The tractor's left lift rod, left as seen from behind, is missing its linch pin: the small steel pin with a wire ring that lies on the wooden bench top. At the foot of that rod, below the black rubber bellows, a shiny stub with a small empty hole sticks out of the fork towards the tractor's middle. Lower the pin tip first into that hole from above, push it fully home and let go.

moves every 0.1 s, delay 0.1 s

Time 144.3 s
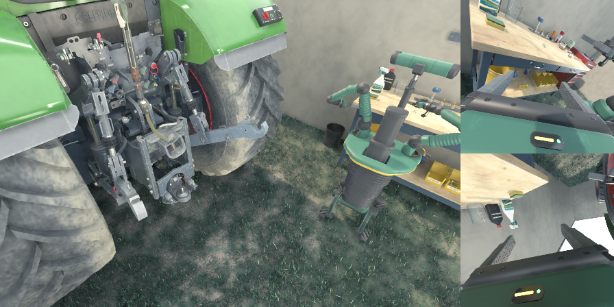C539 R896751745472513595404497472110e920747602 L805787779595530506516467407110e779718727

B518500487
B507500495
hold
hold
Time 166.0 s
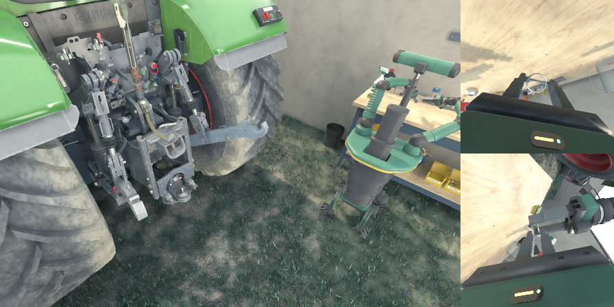C539 R947769778445531578432429480017e946758658 L942776788568571519500474597056e823722745

R493501505499502499500
R489501510499503499500
R486502513499503499500
R488503512
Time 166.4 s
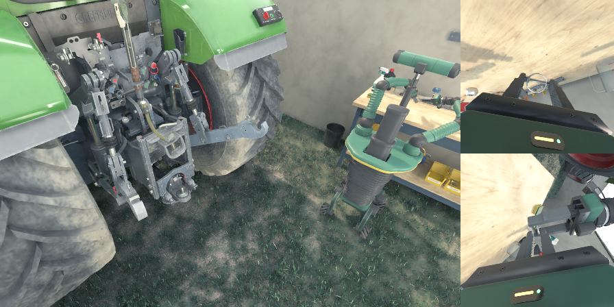C539 R944770781448532579431429483017e945758658 L942776788568571519500474597056e823722745

R491503510
R494502507
R495500505
hold
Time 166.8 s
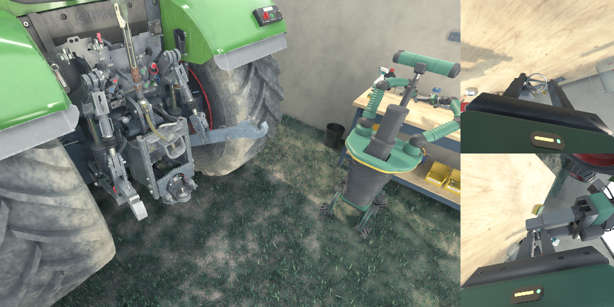C539 R941771785449533579431430484017e945757660 L942776788568571519500474597056e823722745

hold
R499499500500501500483
hold
hold
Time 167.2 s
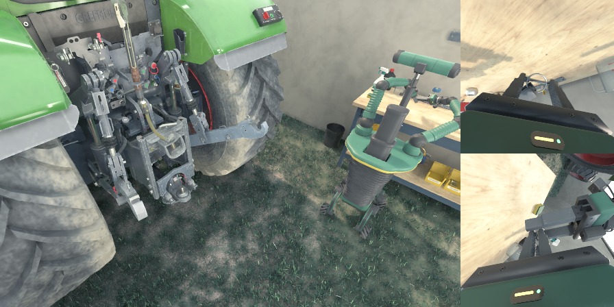C539 R941771786449533580431429485003e945757660 L942776788568571519500474597056e823722745

hold
hold
L498498500501500500500
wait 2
L498498499500500500512
